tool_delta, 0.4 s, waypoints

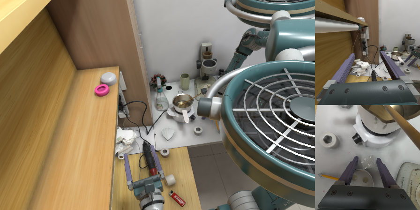R 153 838 746, -47 88 -5, -10 0 100, 57. L -128 561 344, -28 0 96, 96 0 28, 80. Camera 852, -9 70 71, 99 12 0

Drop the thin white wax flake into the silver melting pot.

R499500500500500500494 L499500500
